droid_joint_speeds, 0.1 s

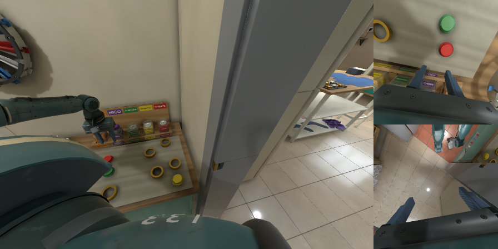R joints -21 134 55 105 136 -99 49, 348 -229 1291, 0 0 -100, 0 100 0, 110. L joints 59 100 -82 95 93 -68 37, 293 588 931, -1 1 -100, -68 74 1, 46. Torso joints 455. Base. Head 29 40. Camera 104 40 1393, 67 37 -64, 48 -88 0

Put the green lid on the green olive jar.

[0.00, 0.00, 0.00, 0.00, 0.00, 0.00, 0.00, 0.00, -0.25, 0.42, -0.33, 0.83, -0.24, 0.59, 0.45, 0.58, 0.000, 0.000, 0.000, 0.00, 0.00, 0.00]
